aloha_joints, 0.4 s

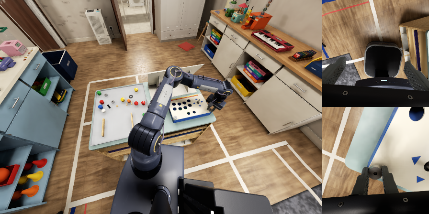R joints 108 61 -67 74 75 77 132, -336 -542 71, 0 0 -100, 78 -63 0, 23. L joints -23 17 2 86 -19 86 28, 424 131 377, 0 0 -100, 0 -100 0, 110. Torso joints 473. Base. Head -83 57. Camera -22 -72 754, 7 -55 -83, -99 -12 0
[-0.402, 0.289, 0.032, 1.508, -0.326, 1.501, 0.483, 1.00, 1.886, 1.057, -1.169, 1.288, 1.315, 1.343, 2.308, 0.21, 0.473, 0.000, 0.000, 0.000, -1.451, 0.986]

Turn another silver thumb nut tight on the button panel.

[-0.403, 0.290, 0.033, 1.507, -0.326, 1.503, 0.483, 1.00, 1.878, 1.070, -1.195, 1.290, 1.335, 1.360, 2.820, 0.31, 0.473, 0.000, 0.000, 0.000, -1.449, 0.986]
